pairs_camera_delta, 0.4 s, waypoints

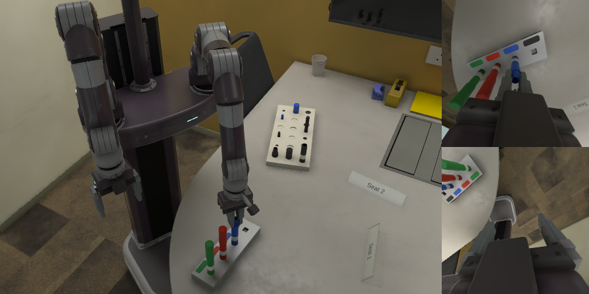R -270 150 1156, 1 75 66, -84 36 -40, 94. L 44 224 1325, 2 75 66, 92 -27 28, 18. Base. Camera 1184, -1 -76 -65

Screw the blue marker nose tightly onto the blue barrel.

R: position x=+0 y=+0 z=+0 rotation rx=-0.1 ry=-0.1 rz=+0.1 | L: position x=+1 y=+0 z=+0 rotation rx=-0.3 ry=-7.8 rz=-6.9 grip=+15 | base forward=+0 left=+0 turn_left=+0.0
